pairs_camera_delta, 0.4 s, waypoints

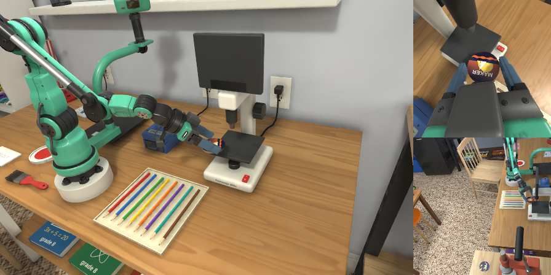R 12 9 628, 78 42 47, 22 52 -83, 57. Camera 485, -10 -83 -55

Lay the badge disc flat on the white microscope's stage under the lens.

position x=+8 y=-2 z=+11 rotation rx=+0.0 ry=-0.2 rz=-0.1 grip=-10
